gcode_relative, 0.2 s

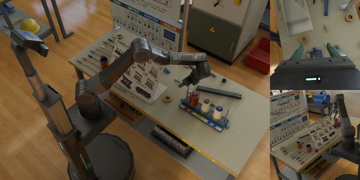R 549 -378 170, 8 50 -86, 99 -16 0, 82. Base. Camera -434 -912 1437, 45 45 -77, 66 -75 -5

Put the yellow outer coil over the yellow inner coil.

G91 G1 X13.0 Y44.0 Z-6.9 A-0.8 B0.5 C5.7 S82.0
